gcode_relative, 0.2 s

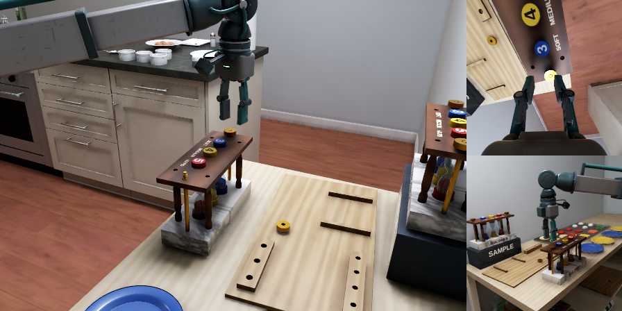R 606 508 205, 0 0 -100, -98 22 0, 35. Base. Camera 936 -220 488, -37 82 -43, 91 42 1

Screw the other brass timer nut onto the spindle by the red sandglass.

G91 G1 X18.7 Y-10.3 Z0.5 A0.1 B0.0 C20.5 S38.2
